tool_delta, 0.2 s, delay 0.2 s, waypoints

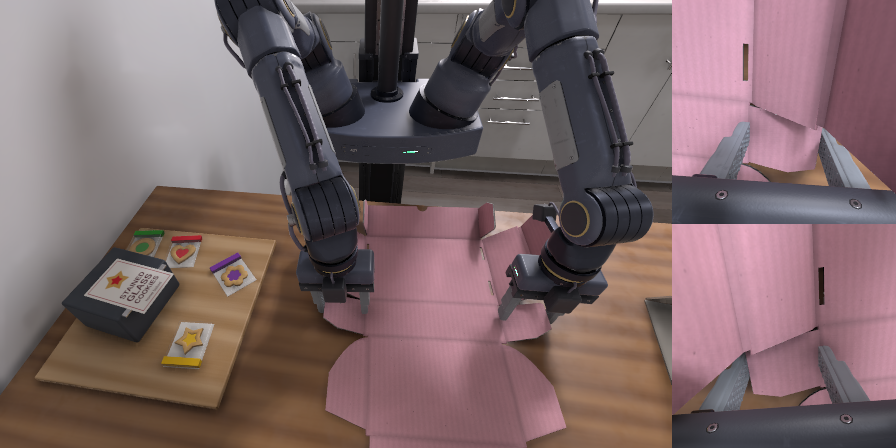R -13 541 326, 6 100 -1, 99 -7 -9, 62. L 284 540 303, -7 100 0, 99 7 -8, 61. Base. Camera 563, -3 72 69, 100 4 0

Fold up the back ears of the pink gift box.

R500519472488500500498 L499480472512500500498 B500501500
